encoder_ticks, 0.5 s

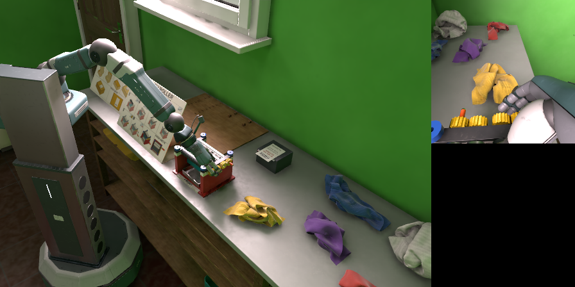R joints 103 57 78 3 62, -73 -727 990, 44 -44 -78, -84 -51 -19, 55, tips 16 12 125, 21 82 125, 4 82 125. Torso joints 747. Base. Camera -1137 -915 1890, 79 14 -59, 19 -98 2
3222,2691,2937,2079,2751,55,16,12,125,21,82,125,4,82,125,747,0,0,2048

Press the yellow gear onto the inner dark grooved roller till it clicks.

3223,2695,2935,2077,2746,47,15,16,125,21,73,125,4,81,126,747,0,0,2048
